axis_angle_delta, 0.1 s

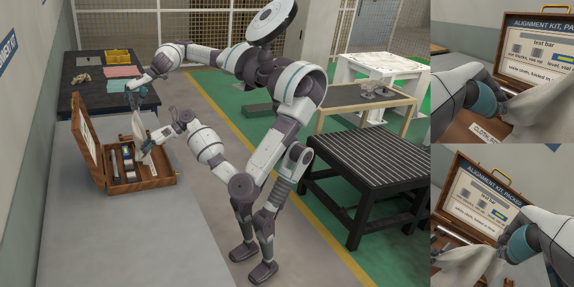R 587 -386 285, 16 -5 -99, 95 -26 17, 0, tips 22 48 153, 31 64 155, 5 58 153. L 603 -241 122, 44 -49 -75, -85 -50 -17, 0, tips 19 -50 154, 30 -65 156, 5 -63 154. Base. Camera 1146 1071 950, -51 -70 -49, -82 57 4

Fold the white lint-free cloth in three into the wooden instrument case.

right position: 0.0 0.0 0.0; rotation: -0.90 0.37 -0.22 0.1; thumb: 0.5 3.6 -1.7; index: -0.4 -2.8 -1.3; middle: 0.1 -0.8 -0.5
left position: 0.6 2.0 2.3; rotation: 0.73 0.11 -0.68 9.6; thumb: 0.8 -3.9 -1.8; index: -0.2 2.8 -1.3; middle: 0.1 1.0 -0.5
base: 0.0 0.0 0.0
